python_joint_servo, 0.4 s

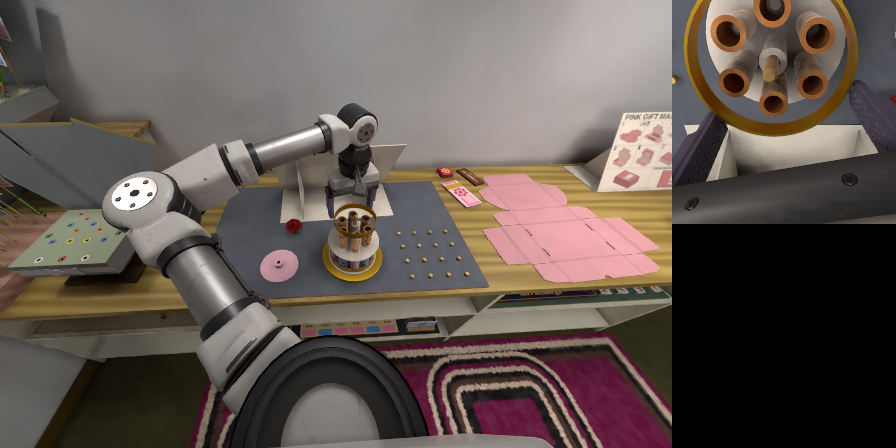R joints -49 102 80 113 76 94 100, 679 -66 195, 0 0 -100, -27 96 0, 99. Torso joints 624. Base. Head -3 48. Camera 249 -4 614, 67 -3 -74, -5 -100 0
arm.servo_j([-0.862, 1.776, 1.403, 1.967, 1.318, 1.642, 1.737])
arm.gripper.move(0.099)
torso.move(0.624)
base.move(0.000, 0.000, 0.000)
head.move(-0.052, 0.838)

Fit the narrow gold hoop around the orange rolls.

arm.servo_j([-0.854, 1.727, 1.469, 1.961, 1.363, 1.608, 1.750])
arm.gripper.move(0.098)
